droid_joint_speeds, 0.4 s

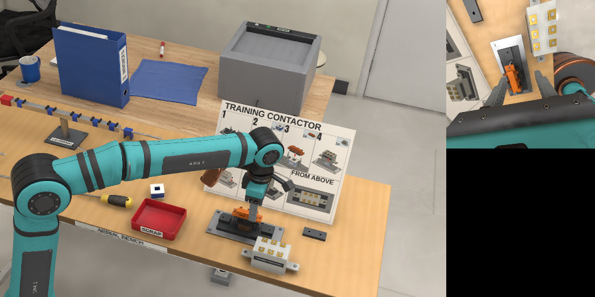R joints 44 6 91 0 83 -141, 529 -461 131, -1 0 -100, -99 -11 1, 58. Camera -531 -771 1230, 72 29 -63, 41 -91 6

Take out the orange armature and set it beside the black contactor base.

[-0.07, -0.01, 0.01, 0.00, -0.01, 0.07, 0.48]
